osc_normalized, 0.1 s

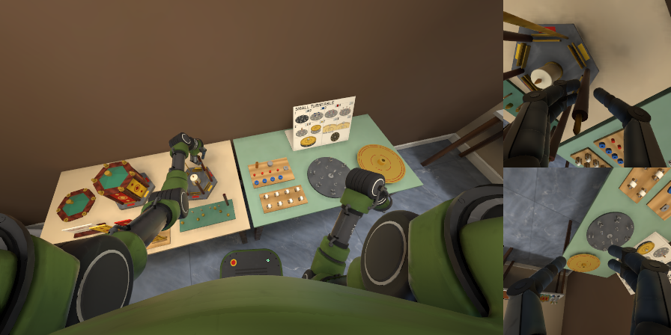R 314 -453 1160, 30 -30 -91, 70 71 0, 61, tips 0 -40 145, 12 38 147, -12 38 147. L 671 264 944, -4 3 -100, 83 -55 -5, 19, tips 0 18 145, 12 -18 146, -12 -18 146. Base. Head -3 60. Camera 100 -4 1823, 50 -3 -87, -5 -100 0

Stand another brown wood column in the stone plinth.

[0.000, 0.000, 0.000, 0.000, 0.000, 0.000, 0.03, 0.000, 0.000, 0.000, 0.000, 0.000, 0.000, 0.000, 0.000, 0.000, -0.001, 0.000, 0.064, 0.000, 0.000, 0.000, 0.53, 0.000, 0.000, 0.000, 0.000, 0.000, 0.000, 0.000, 0.000, 0.000, 0.000, 0.000, 0.000, 0.000, 0.000]
